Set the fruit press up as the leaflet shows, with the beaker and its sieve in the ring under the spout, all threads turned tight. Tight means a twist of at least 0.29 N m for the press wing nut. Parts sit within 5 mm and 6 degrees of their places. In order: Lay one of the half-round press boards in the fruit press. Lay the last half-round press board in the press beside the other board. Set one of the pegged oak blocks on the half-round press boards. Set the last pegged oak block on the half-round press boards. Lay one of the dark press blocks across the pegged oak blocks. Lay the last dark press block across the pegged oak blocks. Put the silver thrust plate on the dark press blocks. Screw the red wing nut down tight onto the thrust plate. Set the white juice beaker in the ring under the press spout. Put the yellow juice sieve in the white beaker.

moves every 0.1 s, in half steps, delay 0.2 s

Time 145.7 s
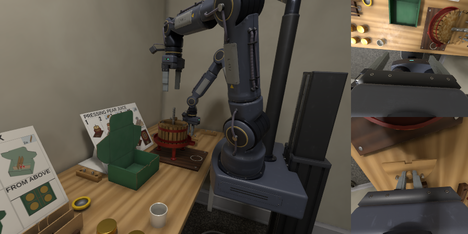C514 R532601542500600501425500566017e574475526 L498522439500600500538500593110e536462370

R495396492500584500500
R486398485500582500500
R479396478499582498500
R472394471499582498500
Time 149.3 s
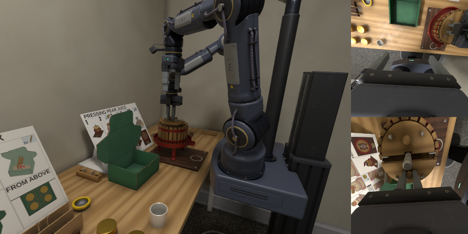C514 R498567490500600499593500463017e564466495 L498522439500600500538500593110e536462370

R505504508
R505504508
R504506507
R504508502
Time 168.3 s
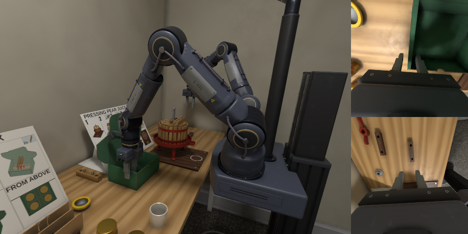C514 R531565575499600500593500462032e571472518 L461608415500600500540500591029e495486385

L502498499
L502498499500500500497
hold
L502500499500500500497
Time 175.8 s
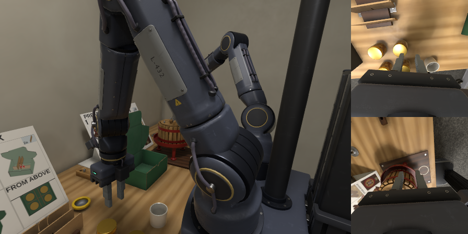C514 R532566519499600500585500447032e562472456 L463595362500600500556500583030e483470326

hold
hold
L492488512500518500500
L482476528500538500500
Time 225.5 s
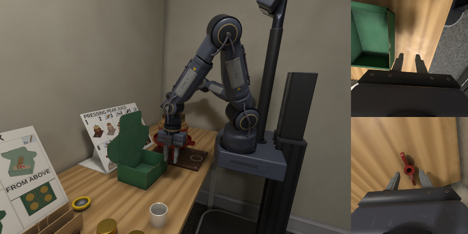C514 R495612628500600499428501570052e555523588 L501595426500600499593500464032e538470405

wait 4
R501496497
R500496496
hold
hold
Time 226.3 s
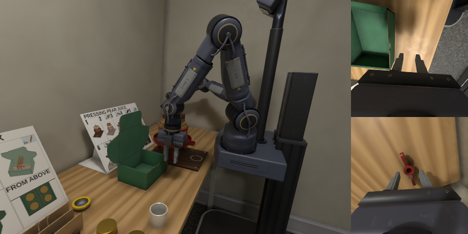C514 R495611628500600499429501570052e555523587 L501595426500600499593499464032e538470405

hold
R502518496500498500500
R503536493
R502540496501498502500
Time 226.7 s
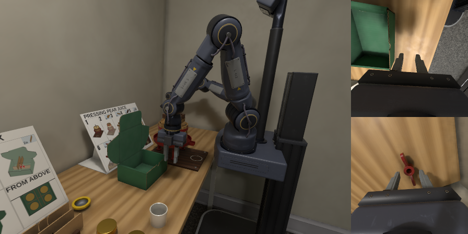C514 R495613627500600499428501569052e555524587 L501595426500600499593500464032e538470405

R502534499501498502460
R502518499501498502460
R502506499501500502460
R502500499500500500500
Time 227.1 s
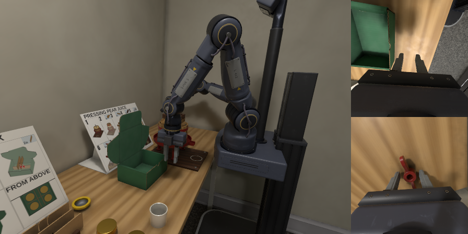C514 R495620627500600500427500568052e554528588 L501595426500600499593499464032e538470405

R503498501500500500460
R502498499500500500467
hold
hold
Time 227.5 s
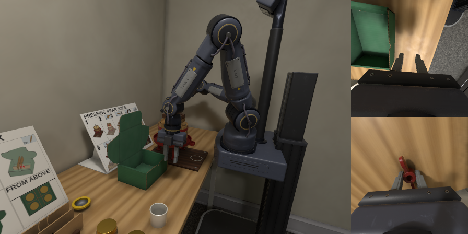C514 R495620627500600500427500569033e554528588 L501595426500600499593500464032e538470405

hold
R504482481
R505464459
R506442435502498499500
R509432414
R509426399500498500500
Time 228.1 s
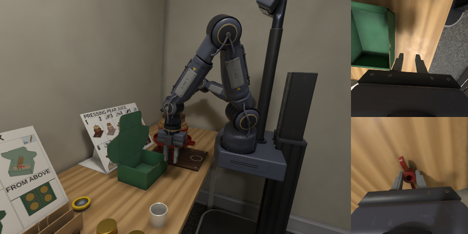C514 R495616621500600500427500568033e556517586 L501595426500600499593499464032e538470405

R509430396
R509428392497498499500
R508430395499496498500
R509430392
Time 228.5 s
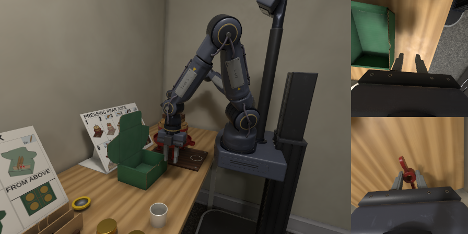C514 R496601599500600501426499567033e559497577 L501595426500600499593499464032e538470405

R509430392500498500500
R509428392
R509430396499498498500
R508426395
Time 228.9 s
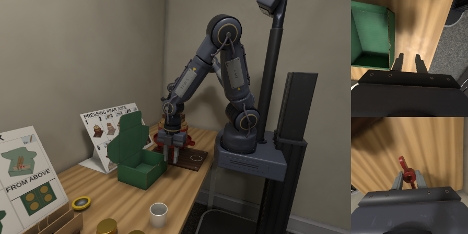C514 R498586576500600501425499566033e564483566 L501595426500600499593499464032e538470405

R508426397500498500500
R509424396
R511424398500498500500
R509426399
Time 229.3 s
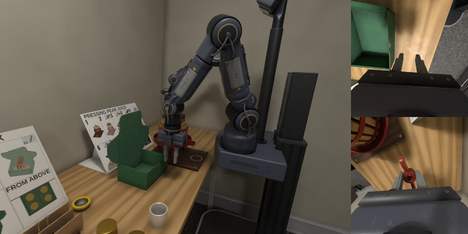C514 R499570553500600501424499565033e569474556 L501595426500600499593499464032e537470405

R508428397497498499500
R509432396497496499500
R509438399500496500500
R508446402500496500500
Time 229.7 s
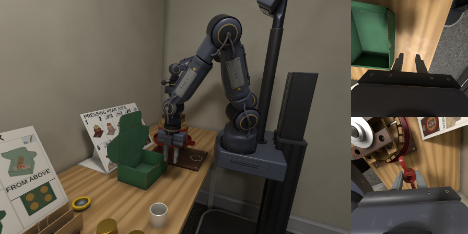C514 R500554530500600500423500564033e572470548 L501595426500600499593499464032e537470405

R509456406500496500500
R508476416500496500500
R507494434500496500500
R505512459
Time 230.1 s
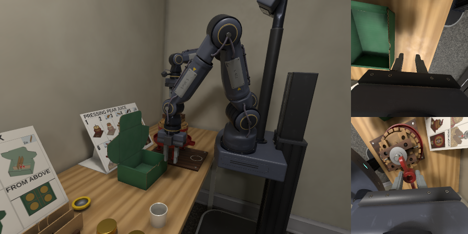C514 R502544508500600501421500561033e571469539 L501595426500600499593499464032e537470405

R504520481
R504514495
R503504501
hold
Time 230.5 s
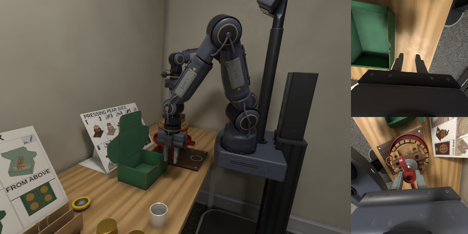C514 R502547500500600501420500560033e569469537 L501595426500600500593499464032e537470405

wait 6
R504498502
R505498504
hold
hold
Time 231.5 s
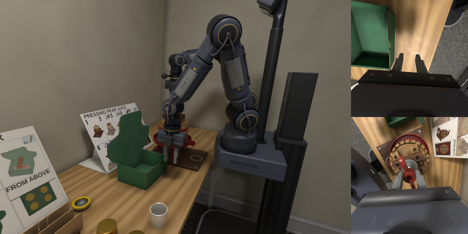C514 R502548500500600501420500560033e569469537 L501595426500600500593499464032e537470405

hold
R502500499
R502504499
R499506498
R500508500
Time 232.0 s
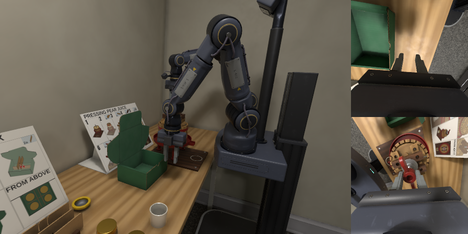C514 R502548500500600501420500560033e568469537 L501595426500600500593500464032e537470405

R503508501
R504506502
R503496501
hold
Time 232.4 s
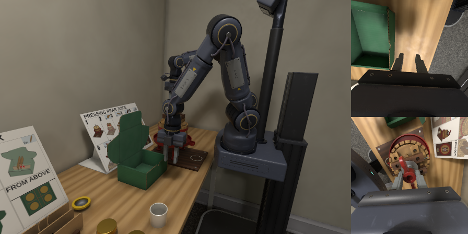C514 R502550500500600501420500560033e568470536 L501595426500600500593500464032e537470405

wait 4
R504498502500504500500
R504500502500536500500
R504502502500572500500
R504502502501588502500
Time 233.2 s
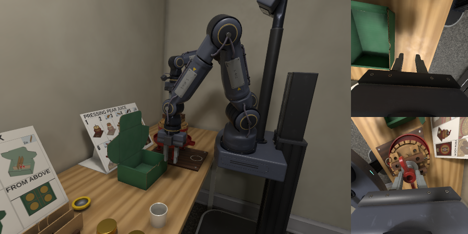C514 R502550500500600501423500564033e568470536 L501595426500600500593499464032e537470405

R504502502501594502500
R504502500501596502500
R504500500501594502500
R504500500501594502500
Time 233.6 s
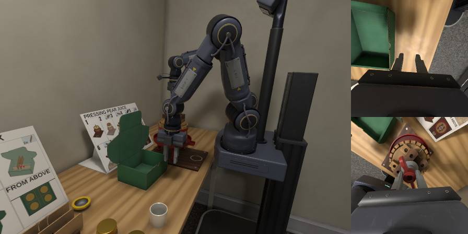C514 R501550500501600500479500598033e570468531 L501595426500600500593499464032e537470405

R506502498501592502500
R505502497503594501500
R505502497503594501500
R504500495503594501500
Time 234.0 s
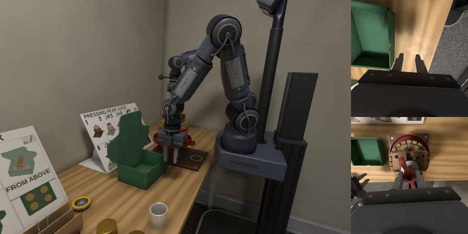C514 R502550501500600500549500587033e571467526 L501595426500600499593499464032e537470405

R504500495503592501500
R504502495503592501500
R503502493503586501500
R501502494503552501500
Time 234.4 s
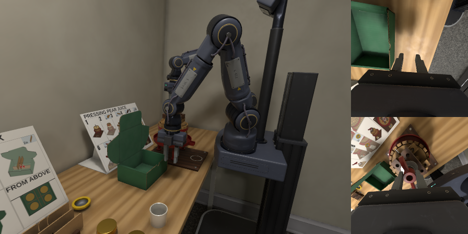C514 R502550501500600500594500535033e573466521 L501595426500600499593499464032e537470405

hold
R500502493500502500500
hold
R502498499
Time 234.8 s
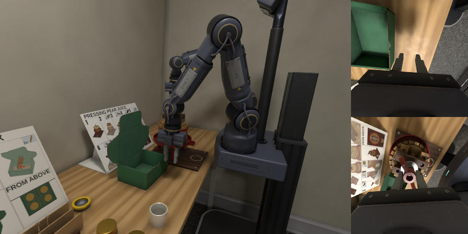C514 R502550501500600501600500503033e574466519 L501595426500600499593500464032e537470405

hold
hold
hold
R503498501500500500500
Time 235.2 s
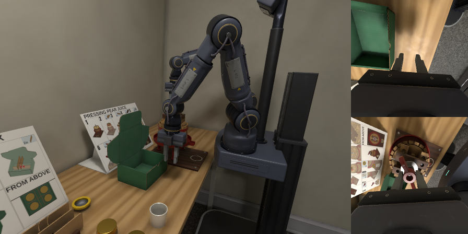C514 R502550501500600501600500503033e574466519 L501595426500600500593499464032e537470405

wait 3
R503498501500500500540
R503498501500500500540
R503498501500500500540
R503498501500500500540
R504500502500500500540
R504500502500500500540
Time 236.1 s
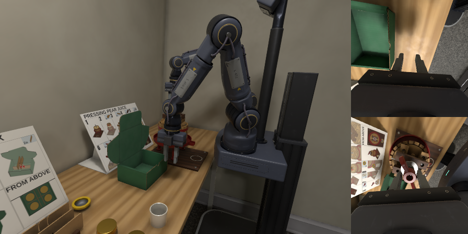C514 R502550501500600501600500503056e574466519 L501595426500600500593500464032e537470405

R501498502500500500532
R501498502
hold
hold
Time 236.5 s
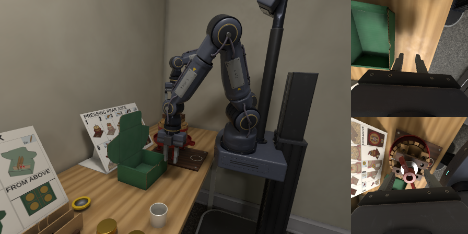C514 R502550501500600501600500503094e574466519 L501595426500600500593500464032e537470405

hold
hold
R514502529498480501500
R530504557497462499500
R554502572497456499500
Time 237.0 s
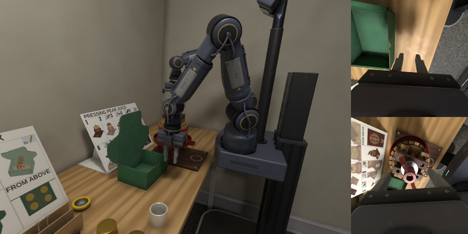C514 R502550502500600501600500505105e575466521 L501595426500600500593499464032e537470405

R573500565500456500500
R585500536500454500500
R582500497500456500500
R554498463500458500500
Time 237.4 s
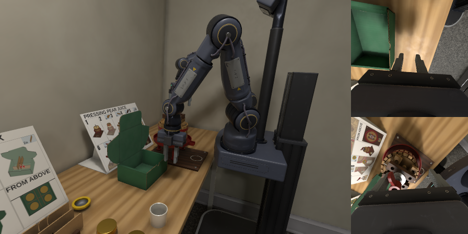C514 R515551515500600500592500538105e587461533 L501595426500600500593499464032e537470405

R524500437501456497500
R477504431501456497500
R438506440502454499500
R408506476502454499500
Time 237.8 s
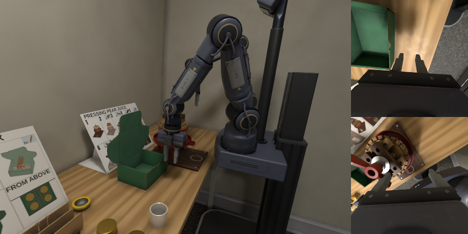C514 R523551506500600499575501566105e588461532 L501595426500600499593500464032e537470405

R394506509502454499500
R409506551500456500500
R429506582500456500500
R471502595500458500500
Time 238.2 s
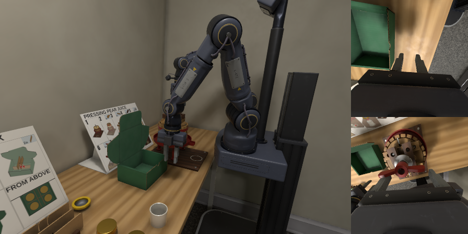C514 R503551504500600499548500588105e571467530 L501595426500600500593500464032e537470405

R513500591501458502500
R549498561501458502500
R566498524500456500500
R561500477500456500500
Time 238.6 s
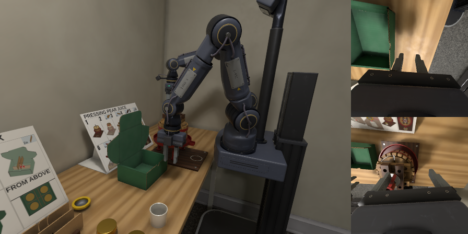C514 R499552523500600499516500599105e574467540 L501595426500600500593500464032e538470405

R548502441502456499500
R509504418502456499500
R475506409502458499500
R443506415500470500500
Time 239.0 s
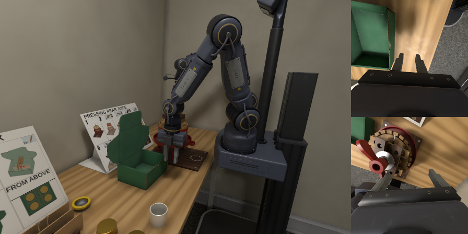C514 R509551517500600500485500599102e577465540 L501595426500600499593499464032e537470405

R422504453500486500500
R406506494501480502500
R405502533501466502500
R436500563499458503500
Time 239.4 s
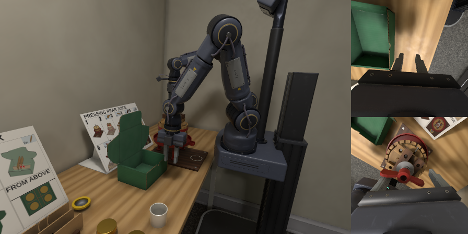C514 R495552503501600499464501593105e562473533 L501595426500600500593500464032e537470405

R474500578499456503500
R520498568501458502500
R551498543501458502500
R573500503500456500500
